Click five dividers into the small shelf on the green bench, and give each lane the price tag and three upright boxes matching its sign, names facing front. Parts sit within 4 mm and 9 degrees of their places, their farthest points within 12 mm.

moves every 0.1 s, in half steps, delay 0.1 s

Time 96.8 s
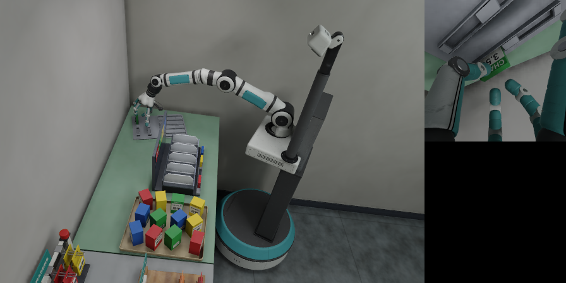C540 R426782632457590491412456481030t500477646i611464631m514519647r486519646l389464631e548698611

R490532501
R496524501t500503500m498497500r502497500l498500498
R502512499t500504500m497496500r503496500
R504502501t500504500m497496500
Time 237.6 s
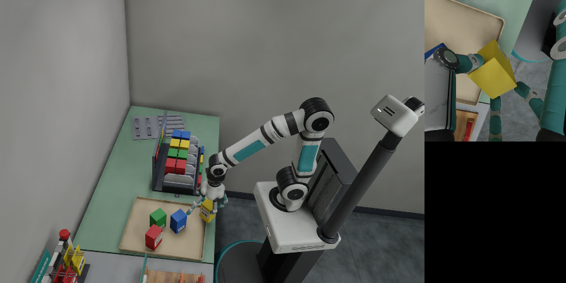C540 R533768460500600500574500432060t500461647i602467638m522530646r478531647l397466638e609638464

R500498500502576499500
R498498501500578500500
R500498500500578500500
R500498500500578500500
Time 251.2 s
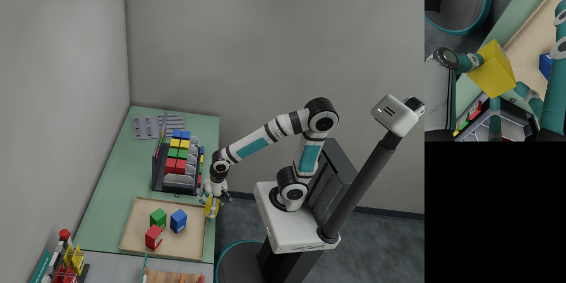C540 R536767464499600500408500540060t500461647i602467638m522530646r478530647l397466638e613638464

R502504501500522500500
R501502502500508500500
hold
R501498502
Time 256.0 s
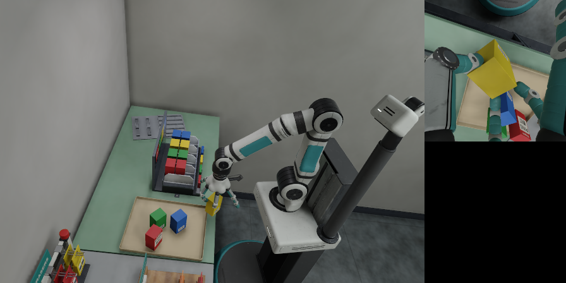C540 R538765467499600500432500426060t500461647i602467638m522530646r478530647l397466638e617638464

R495502497500580500500
R496502499500580500500
R495504504500580500500
R495506504498578501500
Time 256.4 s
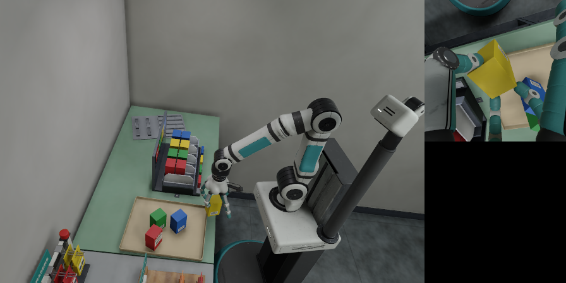C540 R537765466500600500403500477060t500461647i602467638m522530646r478530647l397466638e616638464

R497506505498578501500
R499506504500578500500
R499508502500574500500
R499506502500558500500
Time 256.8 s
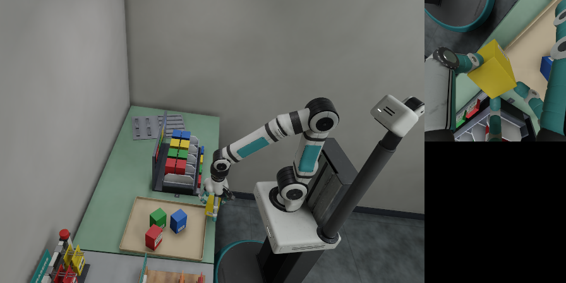C540 R537767467500600500406500534060t500461647i602467638m522530646r478530647l397466638e613638465

R499504502500542500500
R501502502500522500500
hold
hold
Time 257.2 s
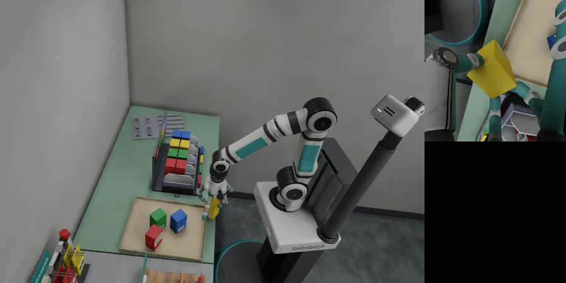C540 R536768467500600500422500562060t500461647i602467638m522530646r478530647l397466638e612638465

hold
R501498502500484500500
R501496502500464500500
R501496504500446500500
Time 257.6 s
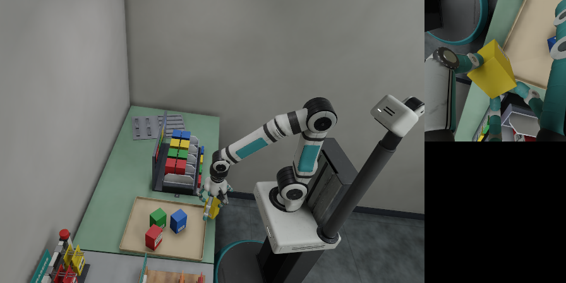C540 R536768467500600500417500556060t500461647i602467638m522530646r478530647l397466638e612638465

R504496505500432500500
R504498505500424500500
R504498505500422500500
R501498504500422500500
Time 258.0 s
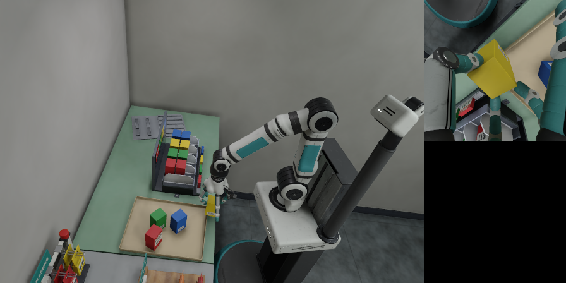C540 R537768467500600500400500509060t500461647i602467638m522530646r478530647l397466638e613638465

R501498504499422498500
R504500505499422498500
R504500505500422500500
R502500506500422500500
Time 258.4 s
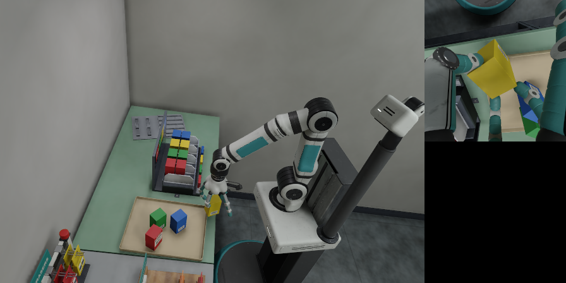C540 R537768468500600500412500453060t500461647i602467638m522530646r478530647l397466638e613638465

R501498504500422500500
R501498504500422500500
R504500505500422500500
R504500505500422500500
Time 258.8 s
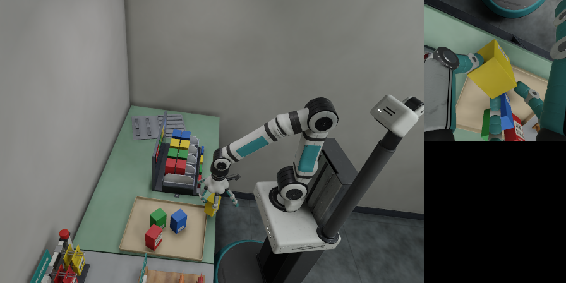C540 R537768469500600500451500413060t500461647i602467638m522530646r478530647l397466638e613638465

R501500504500422500500
R501500504500422500500
R502500506500422500500
R504498505500422500500
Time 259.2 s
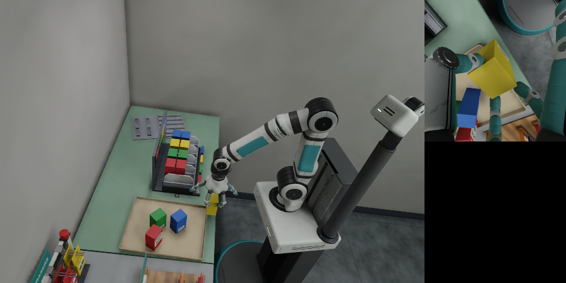C540 R537768469500600500507500400060t500461647i602467638m522530646r478530647l397466638e613638465

R504498505500422500500
R502500506500424500500
R502500506500428500500
R501500504500442500500
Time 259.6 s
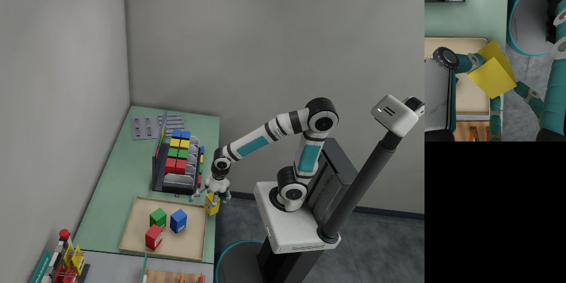C540 R538768470500600500564500423060t500461647i602467638m522530646r478530647l397466638e613638465

R503500503500460500500
R501500502500478500500
R501500502
hold
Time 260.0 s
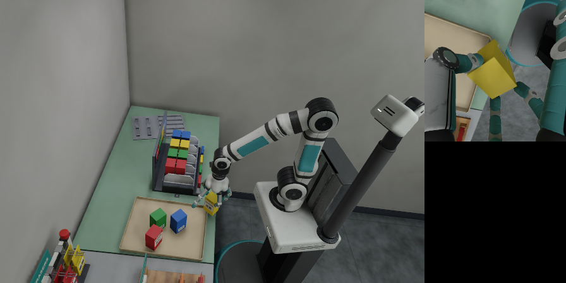C540 R538768470500600500578500437060t500461647i602467638m522530646r478530647l397466638e613638465

hold
R501498502500518500500
R501496502500536500500
R500494500500554500500
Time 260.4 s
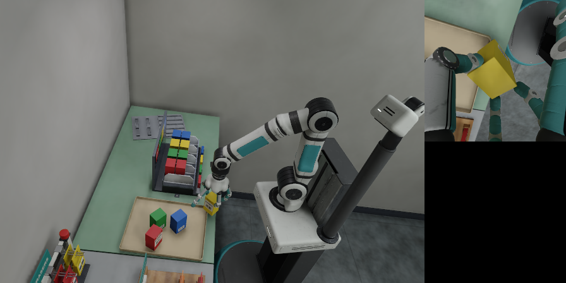C540 R538768471500600500572500431060t500461647i602467638m522530646r478530647l397466638e613638465

R500494500498568501500
R500496500498576501500m500497500r501497499
R501498502500578500500
R500498500500578500500
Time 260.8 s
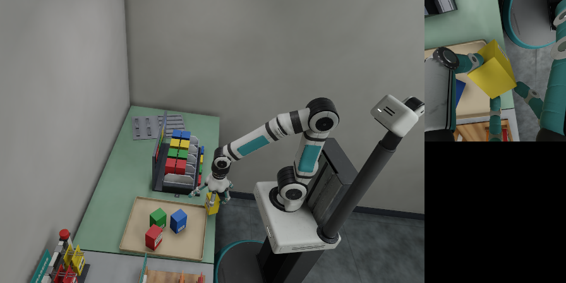C540 R538767470500600500530500405060t500461647i602467638m522530646r478530647l397466638e614638465

R498498501500578500500
R500498500500578500500
R500500500500578500500
R500500500500578500500
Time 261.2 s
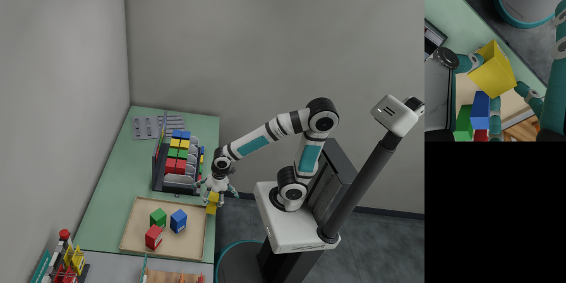C540 R538767470500600500474500404060t500461647i602467638m523530647r478530647l397466638e614638465

R500500500500578500500
R500500500500578500500
R500500500500578500500
R498500501500578500500
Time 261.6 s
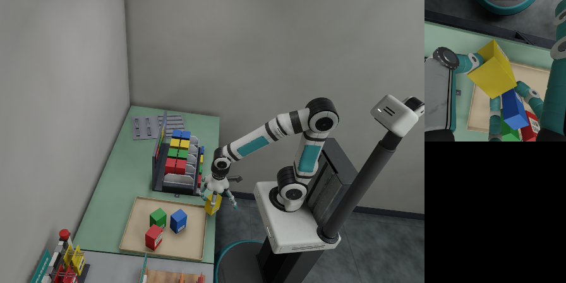C540 R538767470500600500425500434060t500461647i602467638m523530647r478530647l397466638e614638465

R500500500498578501500
R500500500498578501500
R500500500500578500500
R500500500500578500500
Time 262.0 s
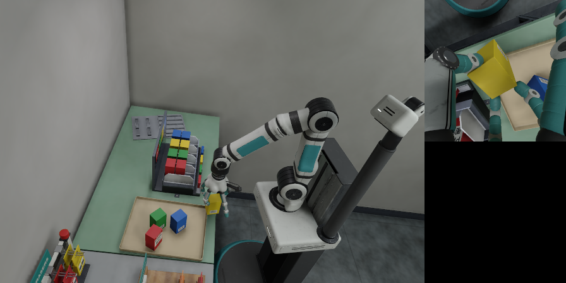C540 R537768470500600500401500485060t500461647i602467638m523530647r478530647l397466638e614638465

R500500500500578500500
R500500500500576500500
R498502501500572500500m498498499
R500502500500558500500
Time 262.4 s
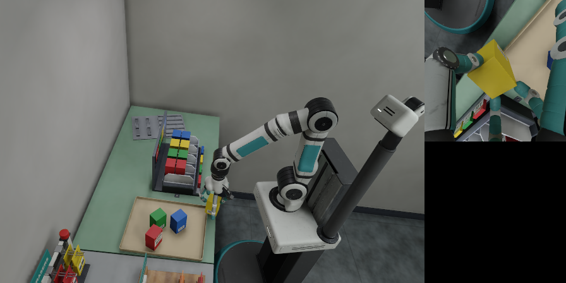C540 R537768469500600500408500540060t500461647i602467638m523530647r478530647l397466638e613638465

R500500500500540500500
R500500500500522500500
hold
R501498502
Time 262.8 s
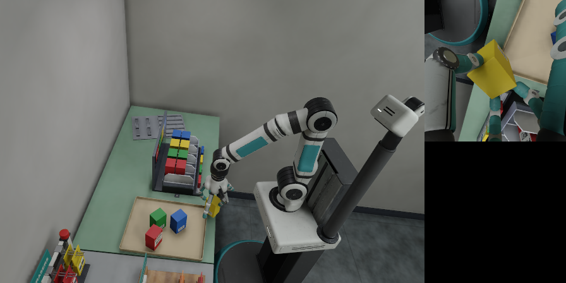C540 R537768469500600500422500563060t500461647i602467638m522530646r478530647l397466638e612638465

hold
R501498502500496500500
R501498502500482500500
R501498502500466500500
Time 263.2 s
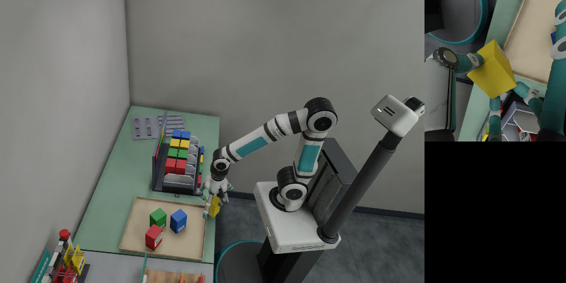C540 R537768469500600500420500561060t500461647i602467638m522530646r478530647l397466638e612638465

R501496504500448500500
R502496506500432500500
R502496506498424501500
R503498503498422501500
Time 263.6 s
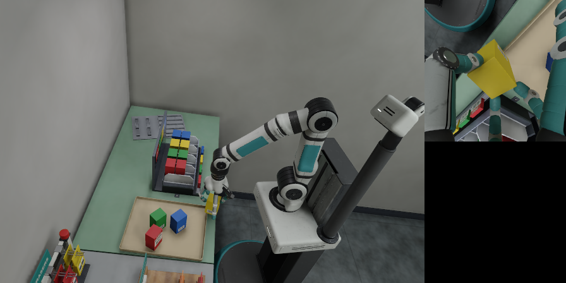C540 R537768470500600500403500523060t500461647i602467638m522530646r478530647l397466638e613638465

R503498503500422500500
R502498506500422500500
R502500506500422500500
R502500506500422500500
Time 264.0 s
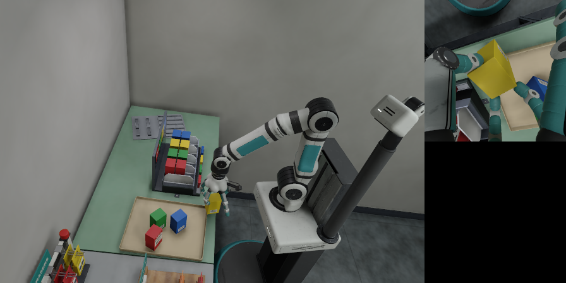C540 R537767470500600500406500466060t500461647i602467638m522530646r478530647l397466638e614638465

R503500503500422500500
R503498503500422500500
R503498503500422500500
R504500505500422500500
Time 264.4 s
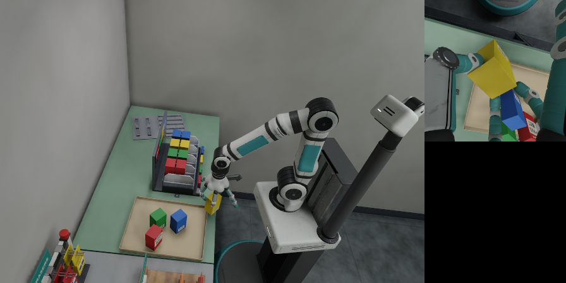C540 R538767471500600500439500421060t500461647i602467638m522530646r478530647l397466638e614638465

R504500505500422500500
R503498503500420500500
R503498503500420500500
R504500505500422500500
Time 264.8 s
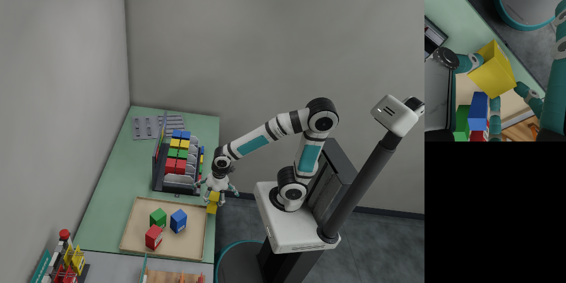C540 R538767471500600500493500400060t500461647i602467638m522530646r478530647l397466638e614638465

R502500506500422500500
R502500506500422500500
R502500506500424500500
R504500505500428500500m500497499
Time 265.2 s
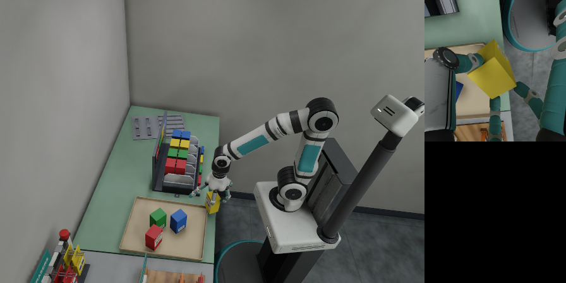C540 R539768472501600500548500412060t500461647i602467638m522530646r478530647l397466638e614638465

R503500503500442500500
R501500502500460500500
R501500502500480500500
R501500502
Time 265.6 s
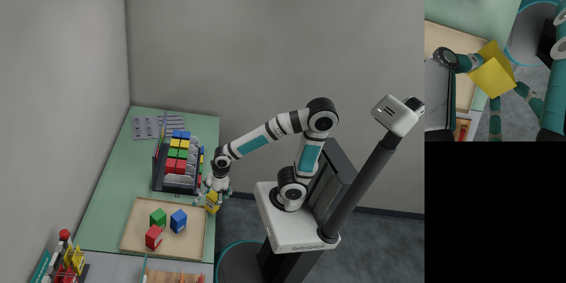C540 R539768473501600500577500437060t500461647i602467638m522530646r478530647l397466638e614638465

hold
R501500502500500500500
R501496502
R501486502500508500500
R501474502500518500500
R501474502501538502500
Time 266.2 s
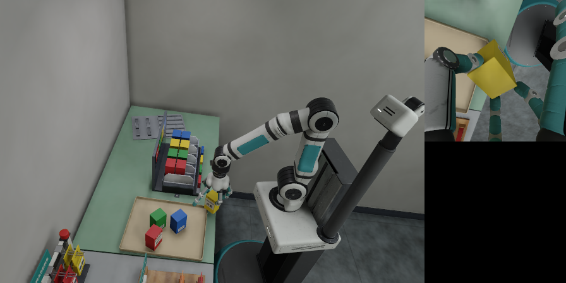C540 R539767473501600500577500436060t500461647i602467638m522530646r478530647l397466638e615638465

R501480502500556500500
R501484502500570500500
R499484502500578500500
R499484502500580500500
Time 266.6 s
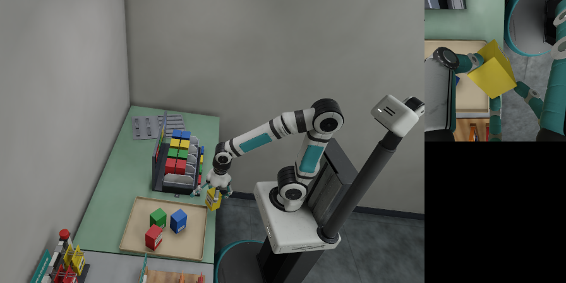C540 R539763473501600500548500412060t500461647i602467638m522530646r478530647l397466638e618638464

R497486503500580500500
R497490503500582500500
R494496502501582502500
R494502500501582502500
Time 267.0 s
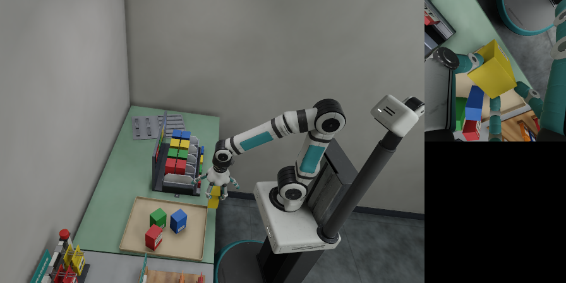C540 R538760473500600500490500400060t500461647i602467638m522530646r478530647l397466638e620638464

R496506499500580500500
R496508499500580500500
R498510499500582500500
R499510498500582500500
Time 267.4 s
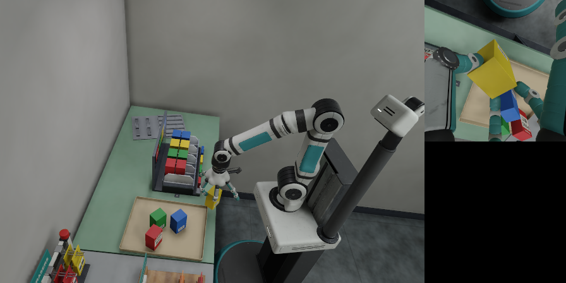C540 R537761473500600501436500423060t500461647i602467638m522530646r478530647l397466638e618638464

R499510498500582500500
R499510496500582500500
R501512498500582500500
R503512497500582500500
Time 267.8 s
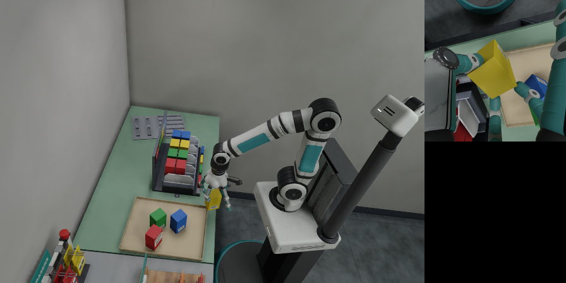C540 R537763472500600501404501474060t500461647i602467638m522530646r478530647l397466638e616638464

R503512497501580502500
R501512498501578502500
R502512499498576501500
R502512501498562501500
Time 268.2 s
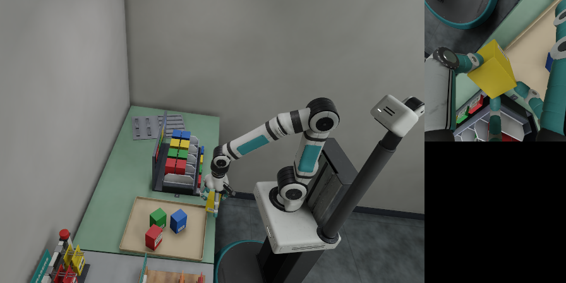C540 R537766471500600501405500532060t500461647i602467638m522530646r478530647l397466638e614638465

R501508502500544500500
R501504502500522500500
hold
hold
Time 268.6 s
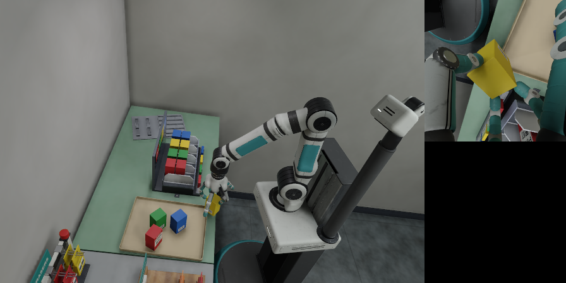C540 R537768471500600500421500562060t500461647i602467638m522530646r478530647l397466638e612638465

R502498501500500500500
hold
R500500500m498498499r502498499
R500500500500498500500
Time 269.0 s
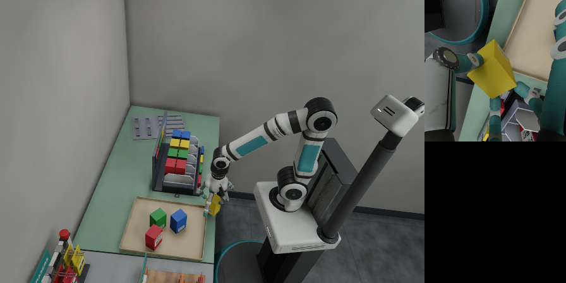C540 R537768471500600500421500562060t500461647i602467638m522530646r478530647l397466638e613638465

R501498502500484500500
R501496504500466500500
R502496506500446500500
R502498506500432500500
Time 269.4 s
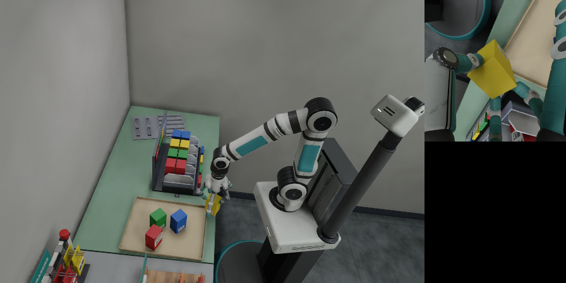C540 R537768471500600500412500548060t500461647i602467638m522530646r479530646l397466638e613638465

R501498504498426501500
R501498504498422501500
R502498506500422500500
R504498505500422500500
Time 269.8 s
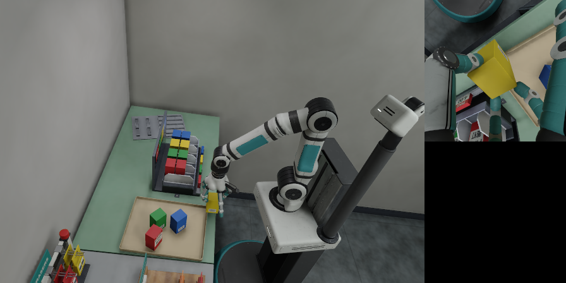C540 R537768472500600500400500494060t500461647i602467638m522530646r479530646l397466638e613638465

R503500503500422500500m499497499r500497499
R503500503500422500500
R501500504500422500500
R502498506500422500500
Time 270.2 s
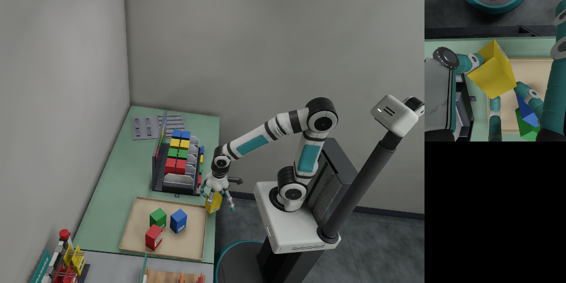C540 R538768473500600500424500435060t500461647i602467638m522530646r478530646l397466638e613638465

R502498506500422500500
R503498503500422500500
R503500503500422500500
R503500503500422500500
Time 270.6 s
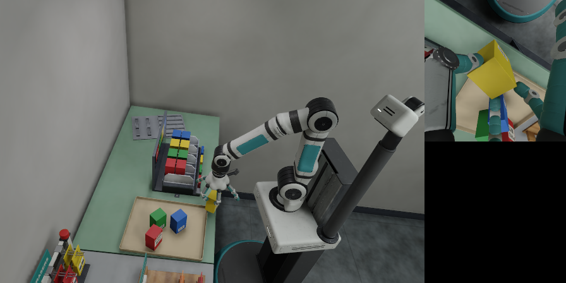C540 R538768473500600500464500407060t500461647i602467638m522530646r478530646l397466638e614638465

R504498505500422500500
R504498505500422500500
R501498504500422500500
R501500504500422500500
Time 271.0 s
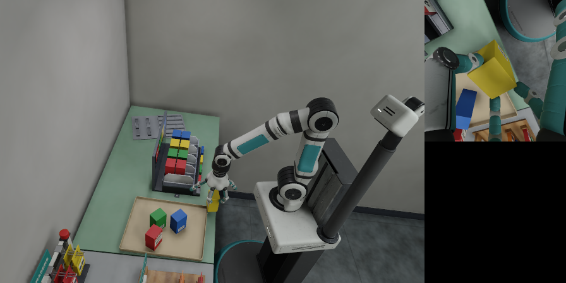C540 R539768474500600500521500402060t500461647i602467638m522530646r478530646l397466638e614638465

R502500506500424500500
R504502505500428500500
R503502503500442500500
R501502502500460500500
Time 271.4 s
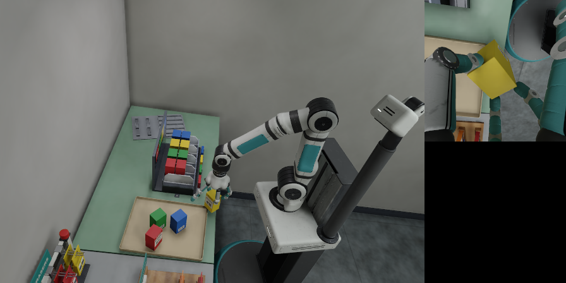C540 R539768475500600500568500427060t500461647i602467638m522530646r478530646l397466638e614638465

R501500502500480500500
R501498502500492500500
hold
hold
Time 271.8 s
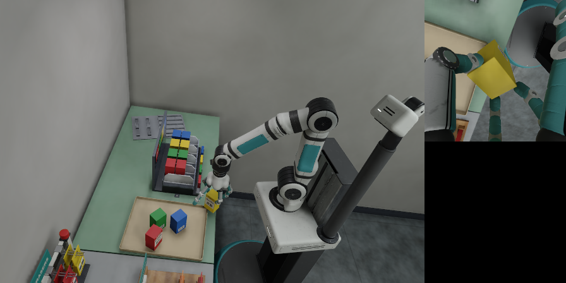C540 R539768475500600500578500437060t500461647i602467638m522530646r478530646l397466638e614638465

R500498500500518500500
R500496500500536500500
R500494500500554500500
R500494500501568502500
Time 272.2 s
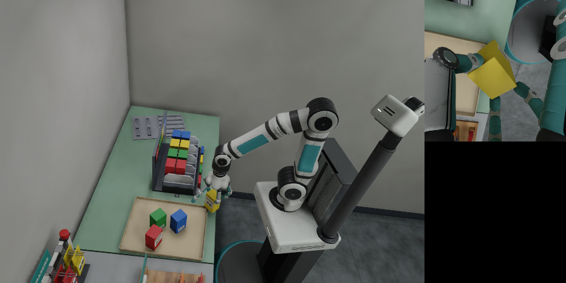C540 R539768475500600500566500425060t500461647i602467638m522530646r478530646l397466638e614638465

R500496500501576502500
R500496500498578501500
R500498500498578501500
R499498498500578500500
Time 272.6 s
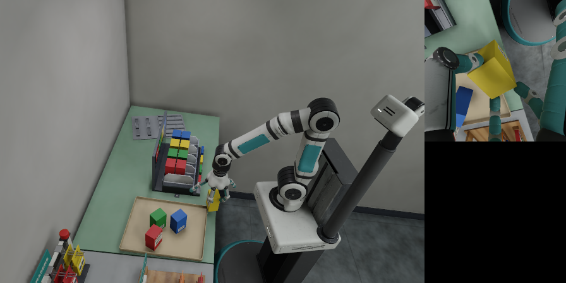C540 R539767474500600500516500401060t500461647i602467638m522530646r478530646l397466638e615638465

R499498498500578500500
R498498499500578500500
R498500501500578500500r502498500
R500502500500578500500
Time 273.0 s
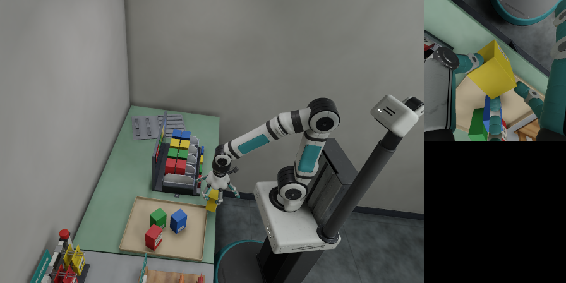C540 R538767474500600500460500408060t500461647i602467638m522530646r478530646l397466638e615638464

R500500500500578500500
R499500498500578500500
R500500500500578500500
R500502500500578500500
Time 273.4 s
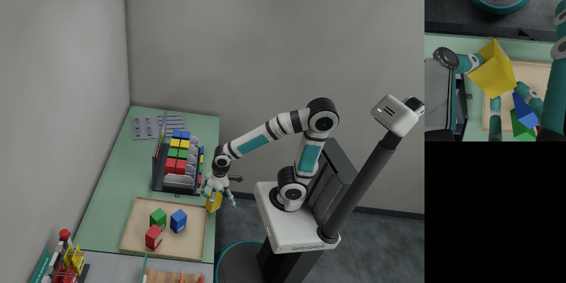C540 R538767473500600501417500445060t500461647i602467638m522530646r478530647l397466638e614638465

R498500501500580500500
R498500501500580500500
R498500501500578500500
R498500501499578502500
